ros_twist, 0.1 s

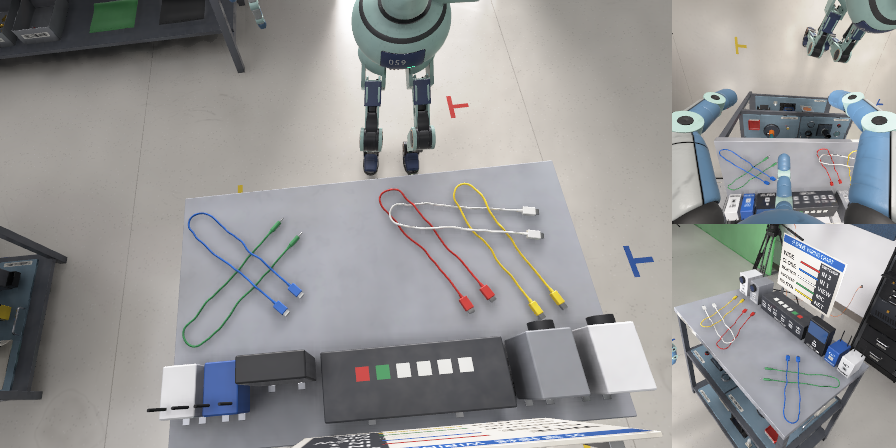R 270 -363 313, -6 7 -100, 34 94 4, 112, tips 0 -65 146, 55 32 146, -55 32 146. Base. Camera 1073 -141 948, -39 -7 -92, -1 100 -7

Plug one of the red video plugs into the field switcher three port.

twist: {linear: {x: 0.135, y: 0.091, z: 0.006}, angular: {x: 0.24, y: 0.13, z: -0.97}}
gripper: {position: 0.094}
thumb: {thumb_x: 0.000, thumb_y: 0.033, thumb_z: 0.000}
index: {index_x: -0.043, index_y: -0.018, index_z: -0.001}
middle: {middle_x: 0.043, middle_y: -0.018, middle_z: -0.001}
cmd_vel: {linear: {x: 0.000, y: 0.000}, angular: {z: 0.00}}
